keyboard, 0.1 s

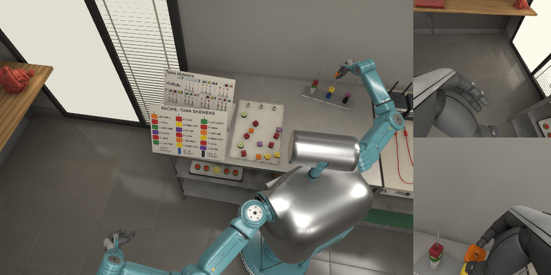R 652 1182 1110, -33 93 16, 44 0 90, 15, tips 15 25 124, 15 65 125, 7 44 66. L -367 1093 257, 41 67 62, 90 -42 -14, 36, tips 15 -21 125, 21 -72 126, 4 -72 125. Base. Camera 1433, -5 85 52, 100 6 0

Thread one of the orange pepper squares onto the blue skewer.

R> d11 w2 x15 thumb 0 1 0
